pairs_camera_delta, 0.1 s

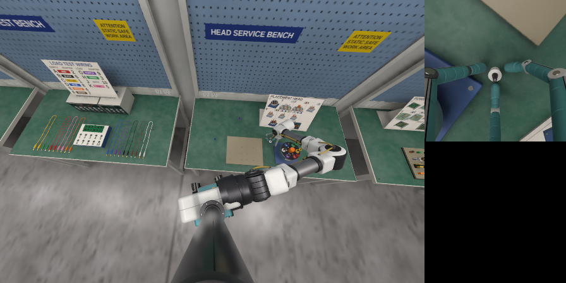R 513 -1 1246, 1 36 93, -2 -93 36, 33, tips 0 -23 199, 20 12 200, -20 12 199. Base. Camera 1180, -1 -36 -93

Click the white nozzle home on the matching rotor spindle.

position x=+0 y=+1 z=+1 grip=-2 thumb thumb_x=+0 thumb_y=+1 thumb_z=-1 index index_x=-3 index_y=-2 index_z=-1 middle middle_x=+3 middle_y=-2 middle_z=-1 | base forward=+0 left=+0 turn_left=+0.0
